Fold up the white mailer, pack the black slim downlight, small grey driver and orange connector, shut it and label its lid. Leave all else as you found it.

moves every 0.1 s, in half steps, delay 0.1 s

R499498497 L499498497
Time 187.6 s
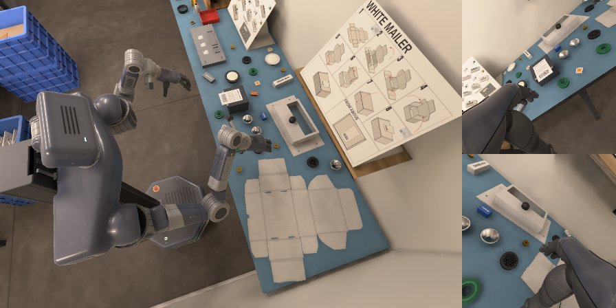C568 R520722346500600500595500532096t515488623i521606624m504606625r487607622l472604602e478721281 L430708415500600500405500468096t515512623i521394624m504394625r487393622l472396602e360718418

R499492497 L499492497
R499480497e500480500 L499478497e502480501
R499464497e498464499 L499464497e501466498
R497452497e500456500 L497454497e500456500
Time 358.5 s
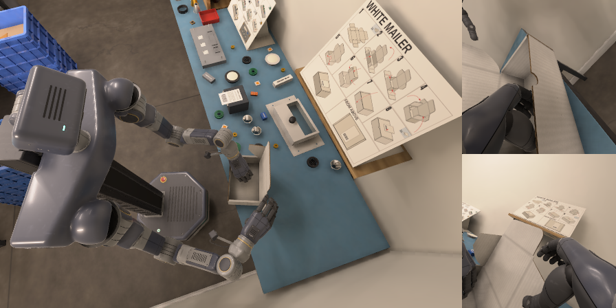C568 R524704280534561571551424541075t515502624i522592625m504592625r487593622l473591609e432734241 L507751326530595512470497595031t515476624i521430625m504430625r488429622l473427609e426738370

R519486496532510514500
R516486500532508514500
R516486502532508516500
R514488502526508514500
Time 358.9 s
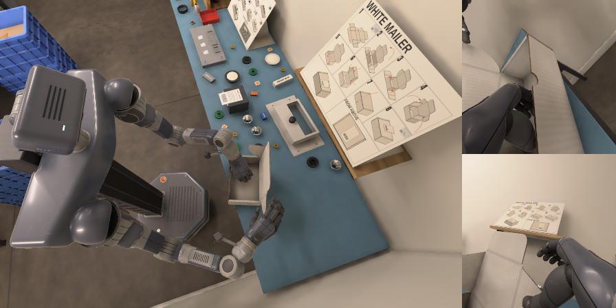C568 R528701280533548581561423521075t515502624i522592625m504592625r487593622l473591609e431735242 L507751326530595512470498595031t515476624i521430625m504430625r488429622l473427609e426738370

R508492501515504506500
R502498502504502503500
Li502499501
hold
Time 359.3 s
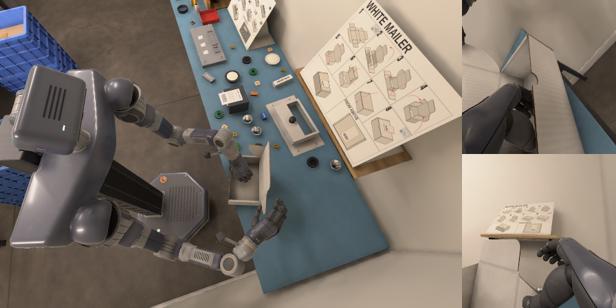C568 R529700280533542585565425511075t515502624i522592625m504592625r487593622l473591609e431736244 L507751326530595512470498595031t515476624i521430625m504430625r488429622l473427609e426738370

hold
Li502499501
hold
R499500504 Li502499501
Li502499501
hold
Li502499501
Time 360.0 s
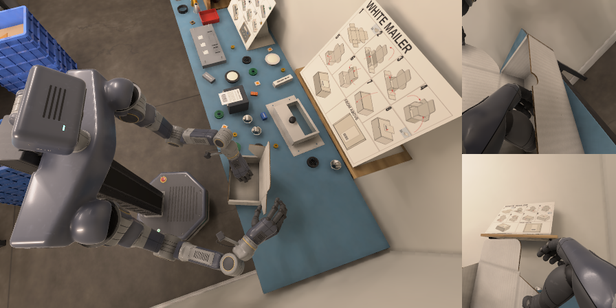C568 R529700280533542585565425512075t515502624i522592625m504592625r487593622l473591609e431736244 L507751326530595512470498595031t515476624i521430625m504430625r488429622l473427609e426738370

hold
R500496518500500498500
R503494541501500496500
R505494553501500496500
R505494555501500496500
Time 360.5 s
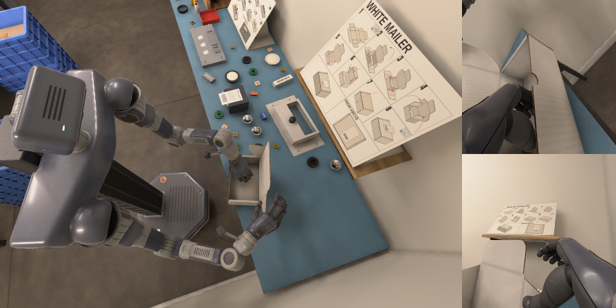C568 R530699285534541585564424511075t515502624i522592625m504592625r487593622l473591609e431736245 L507751326530595512470498595031t515476624i521430625m504430625r488429622l473427609e426738370

R503494555501500496500
R503494553501500494500t500501500i499499500m500499500r500498499l499502499
R502496534500496484500 Li502498501
R496498514502494472500i500498500m500498500
